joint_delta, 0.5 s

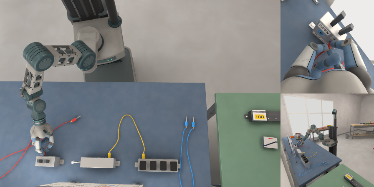R joints 8 46 30 119 -33 -9 54, 654 -308 44, 76 -14 -63, -18 -98 0, 3, tips 0 -9 157, 26 0 158, 0 12 157, 24 0 99. Torso joints 552. Base. Camera 833 244 1292, -31 0 -95, 16 99 -5

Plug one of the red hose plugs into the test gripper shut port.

R501503499505495494494497t500508495i500500500m500480492r500500501 B500500500
